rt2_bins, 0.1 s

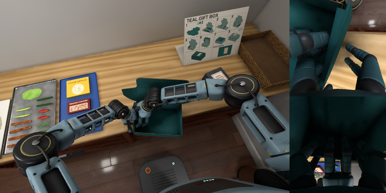R 445 100 937, 0 38 -93, -100 1 0, 90, tips 18 -53 131, 19 52 131, -19 53 131, -19 -53 131. L 445 124 893, 0 -27 -96, 1 96 -27, 35, tips 19 26 131, 19 -26 131, -19 -26 131, -19 26 131. Base. Camera 215 104 1681, 41 -8 -91, -23 -97 -2

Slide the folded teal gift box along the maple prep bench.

0 127 128 136 128 128 128 50 128 128 128 128 128 128 128 128 128 128 128 128 128 128 128 128 128 128 144 128 138 128 128 118 128 128 119 128 128 137 128 128 128 128
